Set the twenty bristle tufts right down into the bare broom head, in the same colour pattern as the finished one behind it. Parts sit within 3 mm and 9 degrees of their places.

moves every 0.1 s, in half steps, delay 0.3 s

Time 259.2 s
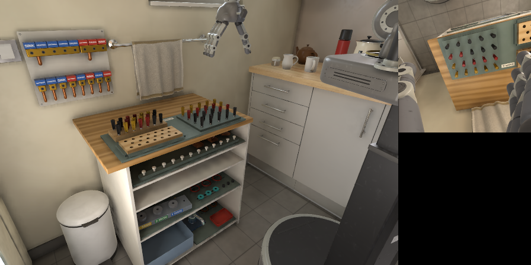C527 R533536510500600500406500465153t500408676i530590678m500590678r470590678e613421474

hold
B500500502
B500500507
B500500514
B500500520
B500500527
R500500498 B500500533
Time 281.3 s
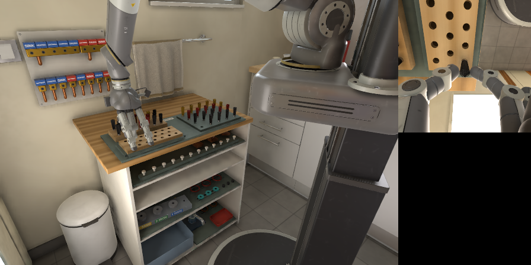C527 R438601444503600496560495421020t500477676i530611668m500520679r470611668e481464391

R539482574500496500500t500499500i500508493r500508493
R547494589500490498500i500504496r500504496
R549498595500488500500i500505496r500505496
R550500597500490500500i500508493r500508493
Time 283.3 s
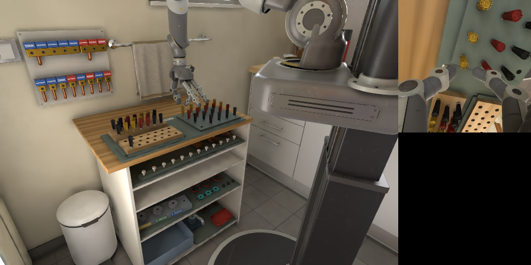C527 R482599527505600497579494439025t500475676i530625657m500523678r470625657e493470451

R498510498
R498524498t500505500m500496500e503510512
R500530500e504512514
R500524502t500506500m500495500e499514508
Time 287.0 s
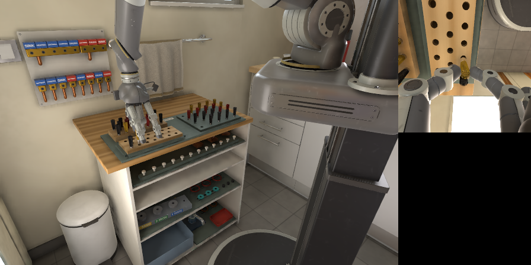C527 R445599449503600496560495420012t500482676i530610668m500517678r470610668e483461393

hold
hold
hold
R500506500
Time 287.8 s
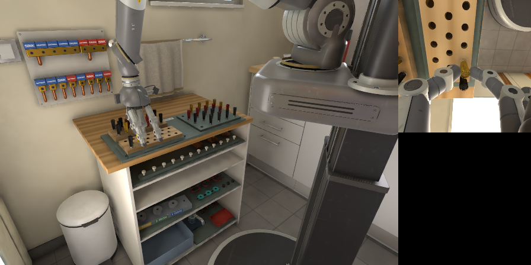C527 R445602449503600496560495421013t500482676i530610668m500517678r470610668e482462394

R502498500t500497499m500504499
R500484502t500497500
R502470504t500496500i500504497m500503500r500504497
R510464519t500496500i500509494m500502500r500509494
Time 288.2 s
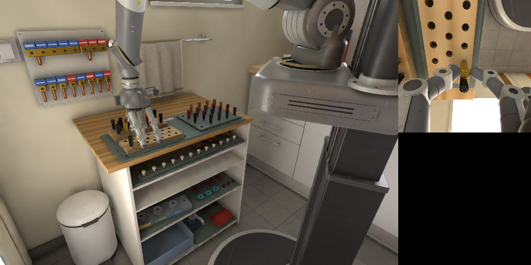C527 R445602449503600496560495421017t500480676i530610668m500520678r470610668e482463395

R521466538i500511492r500511492
R534480564500496500500t500498500i500509493m500501500r500509493
R544492581500492500500
R549498589500490500500i500503497r500503497
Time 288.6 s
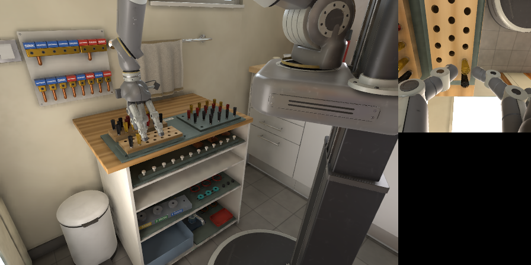C527 R448595455503600496561495421024t500476676i530620661m500523678r470620661e484458396

R549500591500490500500i500502498r500502498
R549500589500492500500
R549500589500492500500
R549500589500490500500
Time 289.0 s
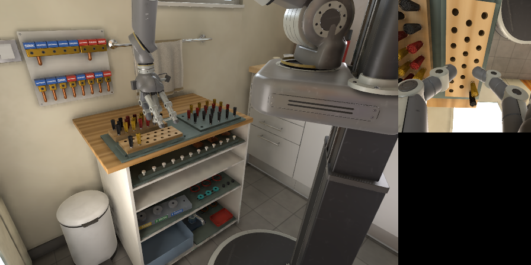C527 R459594475503600496567495426025t500475676i530624657m500523678r470624657e485457410

R549500589500490500500
R549500589500490500500
R549500589502492500500
R549500591502492500500e520510568
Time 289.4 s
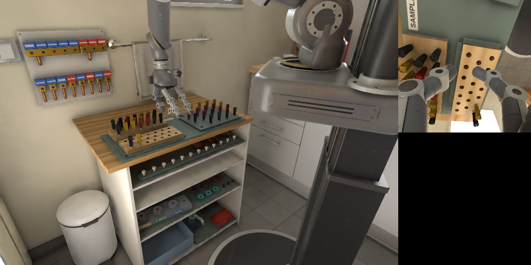C527 R470594495504600496572494431025t500475676i530624657m500523678r470624657e487458426

R549498589500490500500e525512572
R549500589500490500500e524518568
R549502589502492500500e526520563
R544504583e525522559
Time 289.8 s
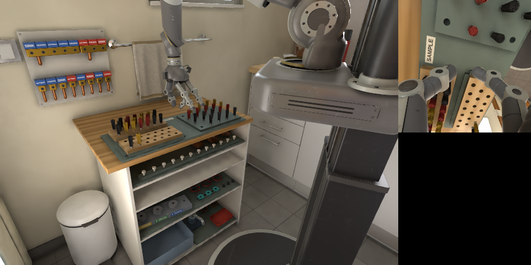C527 R480594512504600496576494436025t500475676i530624657m500523678r470624657e492461441

R541508574e522526554
R528516553e515528541
R515522528e507522523
R505516509e501512510
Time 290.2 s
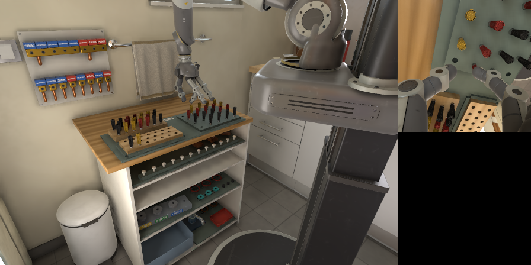C527 R490595531504600496579494439025t500475676i530624657m500523678r470624657e497467455

Re498504500
hold
hold
hold
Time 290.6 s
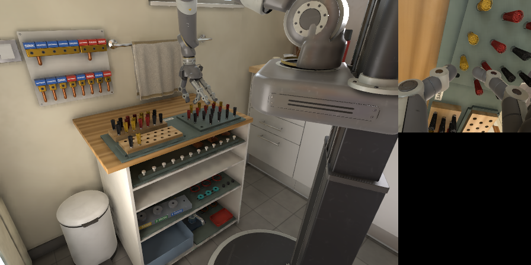C527 R493599535504600497579494439025t500475676i530624657m500523678r470624657e498470459

R498512500
R498524500t500504500m500496500
R500528500t500505500m500495500
R500526498500498500500t500505500
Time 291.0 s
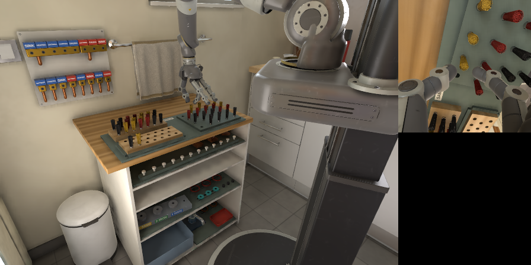C527 R492600534504600497579495438025t500475676i530624657m500523678r470624657e498471459

R500516498t500505500m500495500
Rt500505500m500495500
Rt500502500m500499500
R500496500t500502499i500498502m500496498r500498502
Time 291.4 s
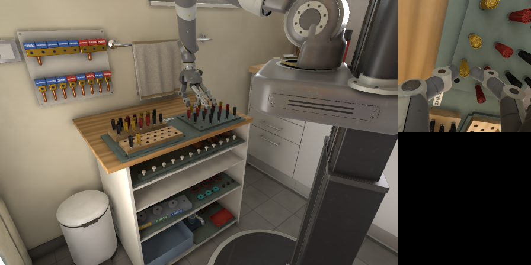C527 R492605534505600497579494439015t500480676i530624657m500518678r470624657e497474460

R500486500i500494505m500495498r500494505
R500468500t500504499i500493506m500494498r500493506
R500444498i500492506r500492506
R497428494500502500500t500504499i500492506r500492506
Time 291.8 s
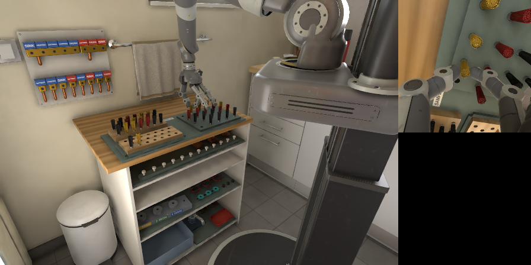C527 R492603534504600497579495439013t500481676i530621660m500517678r470621660e497473459

R489428479500506500500
R481444458498508500500
R466470434498510500500
R458494416500512498500
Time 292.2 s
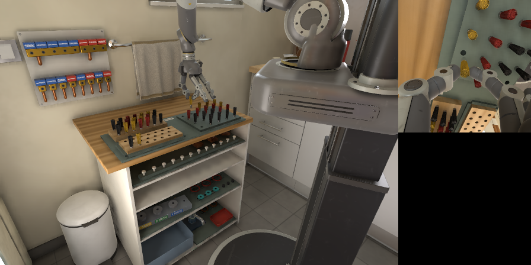C527 R491588531504600497577495437012t500482676i530612667m500517678r470612667e498463454

R453508407500512498500
R453510405500510500500
R454512405500510500500i500499501r500499501
R453512405498512500500
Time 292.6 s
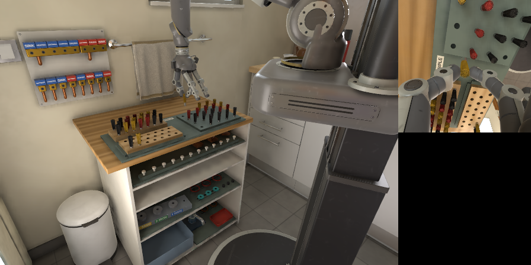C527 R482586515504600497572495431012t500482676i530612667m500517678r470612667e493457440

R452512403498512498500
R453510405498510498500
R453510405498510500500
R454512405500510500500e492494434
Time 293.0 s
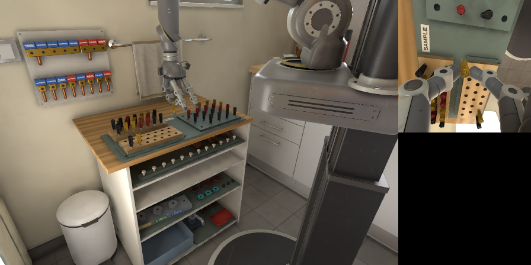C527 R472589494504600496566495425012t500482676i530611668m500517678r470611668e489455424

R453512405500506500500
R453512405
R455516411
R461520422
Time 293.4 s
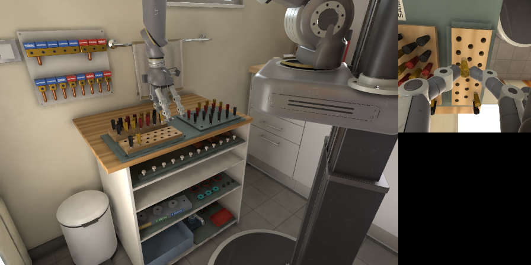C527 R461591472503600496560495420012t500482676i530611668m500517678r470611668e486454409

R473524445
R486524469
R495514489
hold
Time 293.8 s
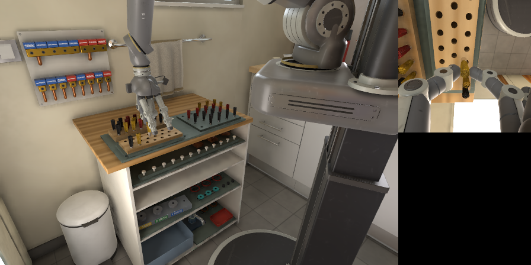C527 R452596455504600496560495421012t500482676i530611668m500517678r470611668e484457398

hold
R500506502
R498510502
R498512502
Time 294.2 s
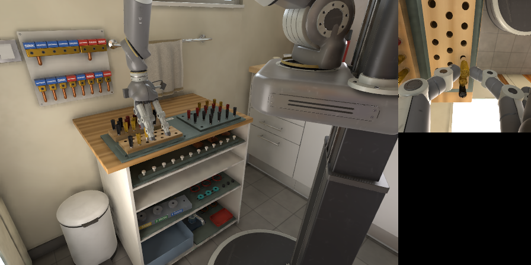C527 R452598454503600496561495421012t500482676i530611668m500517678r470611668e484458397

R500510500
hold
hold
R500500500
